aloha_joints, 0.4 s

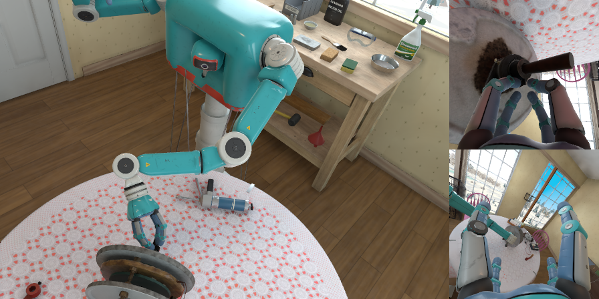R joints 54 51 5 124 102 -62 111, 380 -145 630, 31 95 -7, 91 -32 -27, 126, tips 0 -73 123, 72 0 123, 0 72 123, -72 0 123. L joints 54 24 -45 60 0 -107 58, 594 368 167, 19 80 -57, -79 -23 -57, 19, tips 0 16 123, 17 0 123, 0 -16 123, -17 0 123. Torso joints 505. Camera 856 741 986, -56 -43 -70, -70 70 13
[0.948, 0.416, -0.790, 1.039, 0.007, -1.860, 1.016, 0.15, 0.000, 0.016, 0.123, 0.017, 0.000, 0.123, 0.000, -0.016, 0.123, -0.017, 0.000, 0.123, 0.937, 0.895, 0.082, 2.173, 1.777, -1.076, 1.941, 1.00, 0.000, -0.073, 0.123, 0.072, 0.000, 0.123, 0.000, 0.072, 0.123, -0.072, 0.000, 0.123, 0.505]

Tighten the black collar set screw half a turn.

[0.934, 0.426, -0.772, 1.069, 0.015, -1.853, 1.030, 0.01, 0.000, 0.007, 0.120, 0.006, 0.000, 0.118, 0.000, -0.004, 0.118, -0.004, 0.000, 0.118, 0.937, 0.895, 0.082, 2.173, 1.777, -1.076, 1.941, 1.00, 0.000, -0.073, 0.123, 0.072, 0.000, 0.123, 0.000, 0.072, 0.123, -0.072, 0.000, 0.123, 0.505]
